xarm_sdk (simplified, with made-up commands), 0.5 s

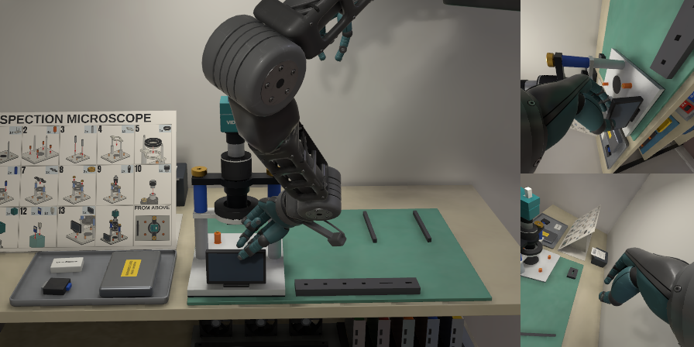R 457 -149 378, 0 1 -100, 90 43 1, 9, tips 15 29 124, 15 64 125, 7 43 74, -10 40 66. L 355 258 99, 55 44 -71, -61 79 2, 23, tips 14 -28 124, 23 -65 125, 7 -66 125, -10 -41 62. Base. Camera -452 1187 701, 60 -72 -35, -77 -64 -1
right.set_servo_cartesian([457.5, -148.7, 378.2, 179.7, -0.3, 115.2])
right.set_gripper_position(80)
right.move_thumb(14.6, 29.5, 124.5)
right.move_index(15.1, 63.9, 125.3)
right.move_middle(6.7, 43.2, 73.8)
right.move_ring(-9.9, 40.1, 65.6)
left.set_servo_cartesian([355.3, 258.3, 98.6, 178.3, 44.8, -143.4])
left.set_gripper_position(205)
left.move_thumb(14.1, -27.5, 123.9)
left.move_index(23.4, -65.4, 125.1)
left.move_middle(6.7, -66.1, 125.0)
left.move_ring(-9.8, -41.4, 61.9)
base.move(0.0, 0.0, 0.0)

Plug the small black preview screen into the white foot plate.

right.set_servo_cartesian([457.3, -148.7, 377.7, 179.7, -0.3, 115.2])
right.set_gripper_position(82)
right.move_thumb(14.7, 29.6, 124.5)
right.move_index(14.9, 64.0, 125.3)
right.move_middle(6.6, 43.8, 73.5)
right.move_ring(-10.0, 40.1, 65.7)
left.set_servo_cartesian([307.2, 326.5, 116.6, 178.3, 44.9, -143.4])
left.set_gripper_position(202)
left.move_thumb(13.7, -27.7, 124.0)
left.move_index(23.1, -63.8, 125.1)
left.move_middle(6.7, -66.8, 124.9)
left.move_ring(-9.8, -40.7, 65.1)
base.move(0.0, -0.1, 0.0)
